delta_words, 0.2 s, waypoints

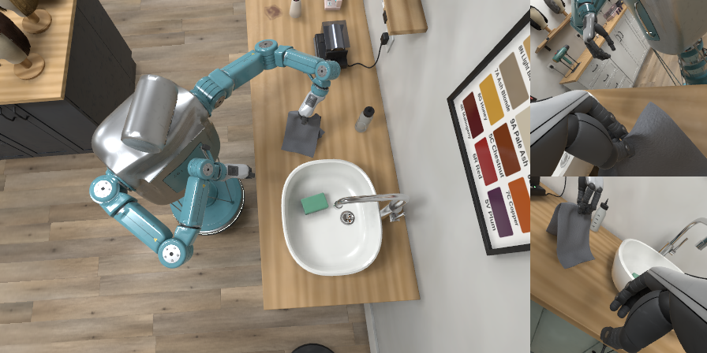R -137 1214 388, 2 99 13, 100 -2 -1, 25, tips 15 26 124, 21 66 125, 4 67 125. L 112 1216 620, -1 100 -2, 52 2 85, 0, tips 17 -35 124, 21 -50 126, 4 -49 126. Camera 2260, -4 95 30, 100 4 0

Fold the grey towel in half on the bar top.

R right 0 open 1t500500500i500500500m500500500 L right 3 up 42 tipaway 0t504461480i497526486m501513492
